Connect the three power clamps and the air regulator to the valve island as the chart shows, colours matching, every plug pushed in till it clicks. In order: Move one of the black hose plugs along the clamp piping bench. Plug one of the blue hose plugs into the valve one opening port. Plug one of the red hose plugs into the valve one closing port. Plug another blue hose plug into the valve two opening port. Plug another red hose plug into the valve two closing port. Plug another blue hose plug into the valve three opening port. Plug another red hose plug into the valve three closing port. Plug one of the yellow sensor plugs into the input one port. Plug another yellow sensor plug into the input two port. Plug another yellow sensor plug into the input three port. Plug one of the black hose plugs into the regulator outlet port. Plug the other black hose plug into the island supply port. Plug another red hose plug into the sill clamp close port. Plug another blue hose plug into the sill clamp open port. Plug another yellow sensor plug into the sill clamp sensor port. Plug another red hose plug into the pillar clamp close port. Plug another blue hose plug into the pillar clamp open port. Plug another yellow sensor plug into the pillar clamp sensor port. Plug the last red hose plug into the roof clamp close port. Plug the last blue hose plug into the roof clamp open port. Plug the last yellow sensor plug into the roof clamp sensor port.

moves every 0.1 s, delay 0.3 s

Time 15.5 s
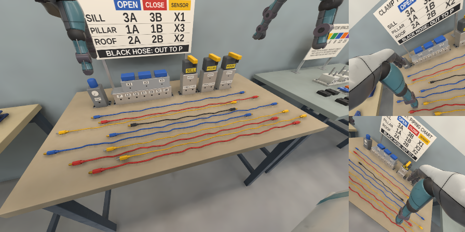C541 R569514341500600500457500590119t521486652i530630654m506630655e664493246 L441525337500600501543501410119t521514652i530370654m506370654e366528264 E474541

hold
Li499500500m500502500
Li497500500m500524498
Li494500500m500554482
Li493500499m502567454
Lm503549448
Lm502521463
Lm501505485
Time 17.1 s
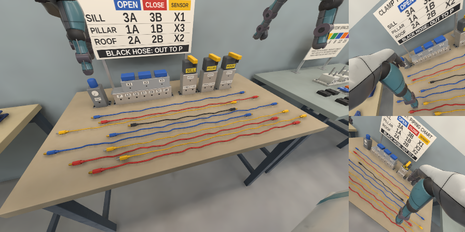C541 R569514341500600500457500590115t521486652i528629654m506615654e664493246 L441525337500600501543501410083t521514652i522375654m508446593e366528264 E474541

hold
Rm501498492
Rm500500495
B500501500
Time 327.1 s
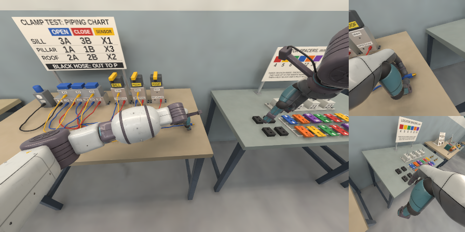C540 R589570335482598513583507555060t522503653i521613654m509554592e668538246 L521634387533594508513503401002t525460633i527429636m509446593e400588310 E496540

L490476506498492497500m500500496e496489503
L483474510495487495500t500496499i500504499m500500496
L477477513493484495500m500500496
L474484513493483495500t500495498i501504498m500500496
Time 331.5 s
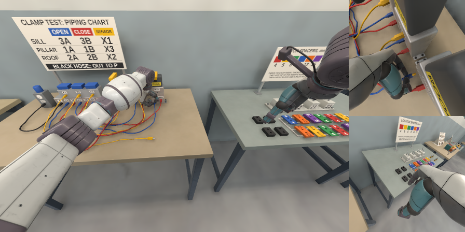C540 R589570335483598513583507555060t522503653i521613654m509554592e668538246 L463626435553580526582443507000t525458633i527431636m509444580e412580317 E496540

hold
Li501506497
Lt501494498i501507497m500500499
Lt501493497i501508496
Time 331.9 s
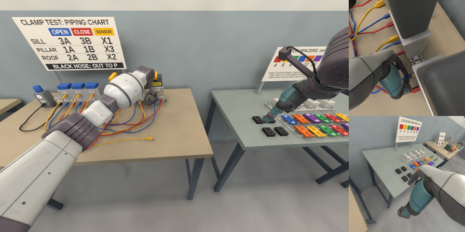C540 R589571335482598513583507555060t522503653i521613654m509554592e668538246 L463626438553581526582443507000t524458633i527430636m509444580e415579319 E496540

Lt501492497
L500500501t501490496i502511494
L500500504t502484492i503516490m500500501
L500500506t503480490i504520488m501500500
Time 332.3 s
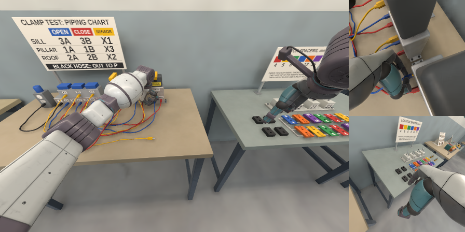C540 R589570335482598513583507555060t522503653i521613654m509554592e668538246 L463626438553581526582443507000t524458633i527431637m509444580e415579319 E496540

L500500507i504520487m500500499
L500498508
L499499508
L499499508
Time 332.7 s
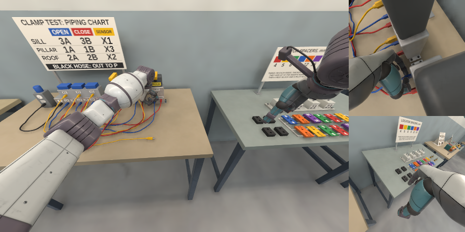C540 R589570335482598513583507555060t522503653i521613654m509554592e668538247 L463626439553581526582443507000t523457633i529431637m509444580e417578320 E496540

L500500507
L499499507
hold
hold
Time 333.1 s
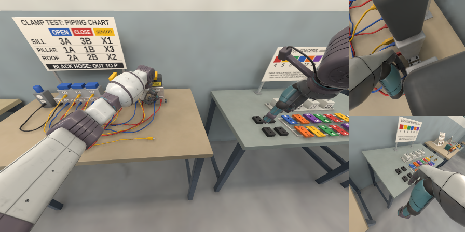C540 R589570335482598513583507555060t522503653i521613654m509554592e668538247 L463626441553581526582443507000t522457633i527430637m509444579e419577321 E496540

hold
Lt503490496i502511494
L500499505t501500500i500501500
L500500504t500501500i500499500
L500500502
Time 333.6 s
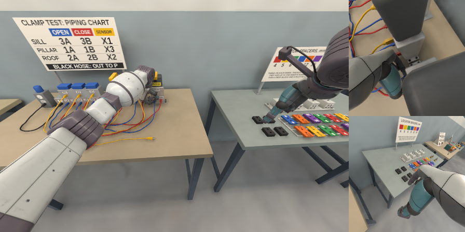C540 R589570335482598513583507555060t522503653i521613654m509554592e668538247 L463626441553581526582443508000t521457633i527430637m509444579e419577321 E496540

L501501499t500501500i500499500
L501500497t501502500i500499500
L500500491t500506500i499495499m500500501
L500499483t502509500i499489498m500501506e480507492
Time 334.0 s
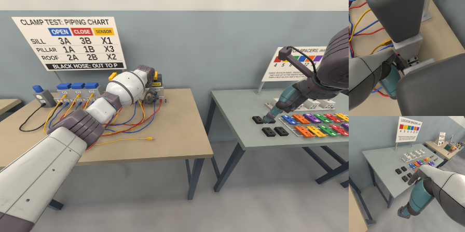C540 R589571335482598513583507555060t522503653i521613654m509554592e668538246 L462626441553580526582443507001t521458633i527429638m509444579e419576320 E496540

L500497471t502509501i499488497m500500507e469512487
L499494460t502504500i499493499m500500507e462516482
L498493451i500499500m500500507e459519477
L498491448t501498499m500501506e460517476
